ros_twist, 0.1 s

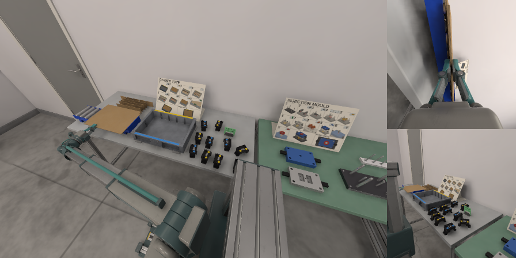R 923 -392 76, 1 -100 0, 0 0 100, 3. Base. Camera -19 93 799, 23 -67 -70, -95 -32 0

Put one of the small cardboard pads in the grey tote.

twist: {linear: {x: 0.000, y: 0.001, z: 0.035}, angular: {x: 0.00, y: 0.00, z: 0.00}}
gripper: {position: 0.000}
cmd_vel: {linear: {x: 0.000, y: 0.000}, angular: {z: 0.00}}
